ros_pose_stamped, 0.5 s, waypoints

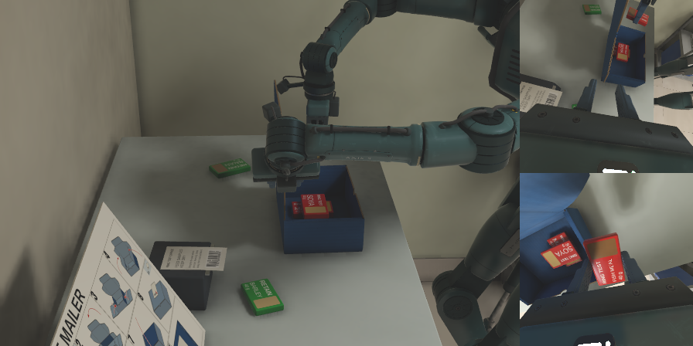R 503 -111 119, -1 -3 -100, -15 -99 3, 52. L 597 255 219, -3 -71 -70, -100 0 3, 35. Base. Camera 659 1462 850, -1 -89 -45, -100 2 -1
right_pose: {position: {x: 0.5028, y: -0.1108, z: 0.1185}, orientation: {x: 0.997, y: -0.074, z: -0.004, w: 0.014}}
right_gripper: {position: 0.0519}
left_pose: {position: {x: 0.5972, y: 0.2548, z: 0.2185}, orientation: {x: 0.655, y: -0.648, z: 0.262, w: 0.285}}
left_gripper: {position: 0.0345}
base: {forward: 0.0000, left: 0.0000, turn_left: 0.000}

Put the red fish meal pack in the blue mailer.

right_pose: {position: {x: 0.5106, y: -0.0020, z: 0.1229}, orientation: {x: 1.000, y: 0.001, z: -0.002, w: 0.013}}
right_gripper: {position: 0.0481}
left_pose: {position: {x: 0.5972, y: 0.2546, z: 0.2173}, orientation: {x: 0.657, y: -0.648, z: 0.262, w: 0.284}}
